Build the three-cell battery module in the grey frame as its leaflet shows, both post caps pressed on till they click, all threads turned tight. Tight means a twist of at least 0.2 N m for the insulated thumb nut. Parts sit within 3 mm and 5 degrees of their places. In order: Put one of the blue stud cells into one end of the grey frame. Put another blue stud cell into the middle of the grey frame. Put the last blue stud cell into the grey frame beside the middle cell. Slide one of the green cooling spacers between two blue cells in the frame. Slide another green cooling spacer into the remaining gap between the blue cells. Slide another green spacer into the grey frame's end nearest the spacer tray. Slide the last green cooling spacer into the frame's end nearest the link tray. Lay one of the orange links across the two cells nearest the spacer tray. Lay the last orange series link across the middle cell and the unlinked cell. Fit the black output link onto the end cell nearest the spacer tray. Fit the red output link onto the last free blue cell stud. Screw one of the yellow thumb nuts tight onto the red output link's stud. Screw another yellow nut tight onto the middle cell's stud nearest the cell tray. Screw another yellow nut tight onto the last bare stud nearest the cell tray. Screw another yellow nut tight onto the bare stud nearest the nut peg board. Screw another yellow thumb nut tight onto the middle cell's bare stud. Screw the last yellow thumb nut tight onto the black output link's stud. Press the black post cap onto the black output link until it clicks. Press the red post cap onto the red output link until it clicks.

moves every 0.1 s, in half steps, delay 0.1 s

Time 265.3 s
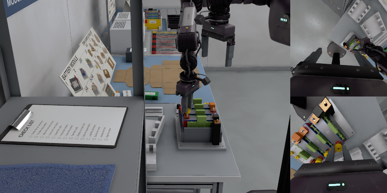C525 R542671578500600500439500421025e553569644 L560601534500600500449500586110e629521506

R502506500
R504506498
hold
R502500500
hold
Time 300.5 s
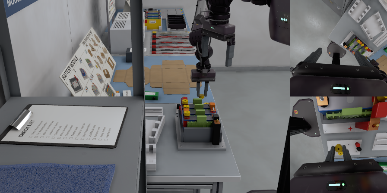C525 R568679635500600499400500492024e578565694 L560601534500600500449500586110e629521506

R520442403502408500500e431500427
R519466409502412500500e432504419
R518486421500422500500e446508418
R518506443500444498500
R509516465500466500500
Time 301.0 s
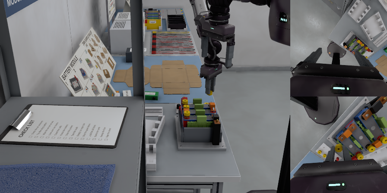C525 R572666608500600500443500418024e561567673 L560601534500600500449500586110e629521506

R508514485498484500500
R504508496
hold
hold
R502498498
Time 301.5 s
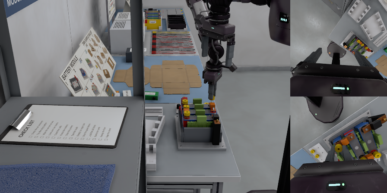C525 R573669605500600499452500412024e560568671 L560601534500600500449500586110e629521506

hold
hold
R502502500
R502504500502500500500
R504506498
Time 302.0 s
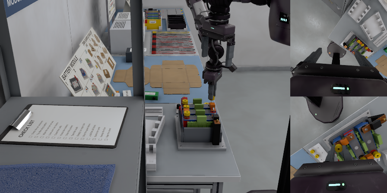C525 R573670605500600500452500412024e560568670 L560601534500600500449500586110e629521506

R504508498
R502508498
R502508500
R502508500
R504506500
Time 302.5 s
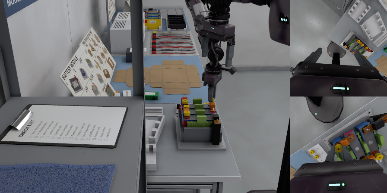C525 R573672605500600501452501412024e560569669 L560601534500600500449500586110e629521506

R504502498
R502500498
hold
hold
R502498498500550502500
R502498498500598502500
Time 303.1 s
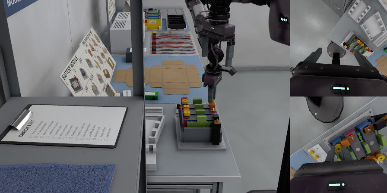C525 R573673605500600500447500415024e560570670 L560601534500600500449500586110e629521506

R502498498500612500500
R502498498500616500500e502506500
R502498498500616500500
R502498498500614500500
R502498498500614500500
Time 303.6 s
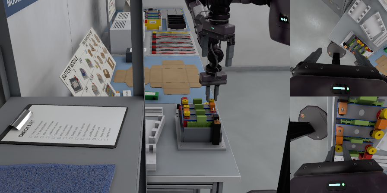C525 R573673605500600500400500497024e561572671 L560601534500600500449500586110e629521506

R504498498500616500500
R504498498500616500500e500504498
R504498498500616500500
R504498498500614500500
R504498498500616500500
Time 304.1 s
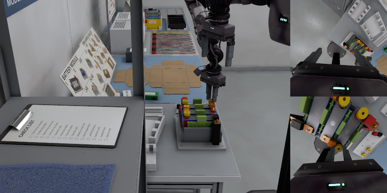C525 R573673605500600500463500593024e562575672 L560601534500600500449500586110e629521506

R504498498500616500500
R504498498500614500500
R504498498498616500500e504504502
R504498498498616500500
R504498498500614500500
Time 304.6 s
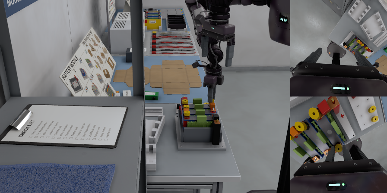C525 R573673605500600500567500574024e563577673 L560601534500600500449500586110e629521506

R504498498500616500500
R504498498500616500500
R504498498500616500500e500502500
R504498498500614500500
R504498498500610500510
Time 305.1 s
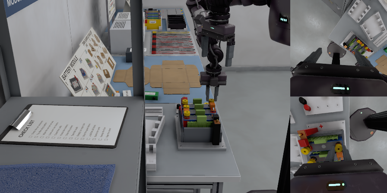C525 R573673606500600500599500484024e564579674 L560601534500600500449500586110e629521506

R504498498500592500508
R504498498500558500500
R502498498500484500500
R502496498500416500500
R502496498500390500500e492488497
